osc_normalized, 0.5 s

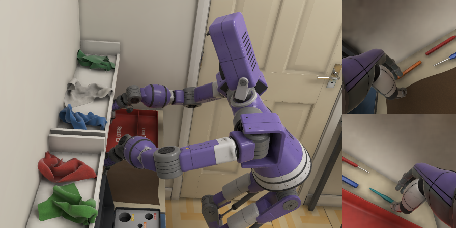R 665 -294 79, 20 -1 -98, 98 -4 20, 29, tips 15 25 124, 21 69 125, 4 69 125, -12 70 122. L 651 48 61, 13 1 -99, -99 -11 -13, 29, tips 15 -25 124, 21 -69 125, 4 -69 125, -12 -69 122. Base. Camera 472 1266 1305, -7 -80 -59, -100 1 9

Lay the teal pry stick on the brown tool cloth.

[0.172, -0.101, -0.194, 0.006, 0.231, -0.025, 0.39, 0.000, 0.000, 0.000, 0.000, 0.000, 0.000, 0.000, 0.000, 0.000, 0.000, 0.000, 0.000, 0.325, -0.027, -0.121, -0.009, 0.132, 0.044, 0.39, 0.000, 0.000, 0.000, 0.000, 0.000, 0.000, 0.000, 0.000, 0.000, 0.000, 0.000, 0.000, 0.000, 0.000, 0.000]
